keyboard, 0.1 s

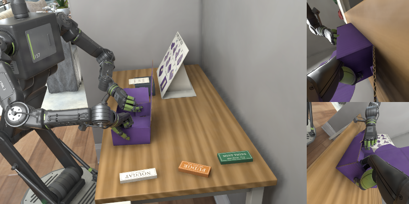R -149 657 1008, 40 91 10, 2 -11 99, 10, tips 12 32 123, 22 56 122, 1 57 124, -10 43 53, -22 42 51. L -107 648 1225, 92 40 -4, 4 -1 100, 0, tips 17 -37 124, 25 -49 125, 6 -48 126, -10 -43 56, -22 -42 51. Base. Camera 701, -3 45 89, 100 6 0

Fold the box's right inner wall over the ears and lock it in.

R> r1 x2 thumb 1 -1 0 index 0 1 1 middle 1 1 1
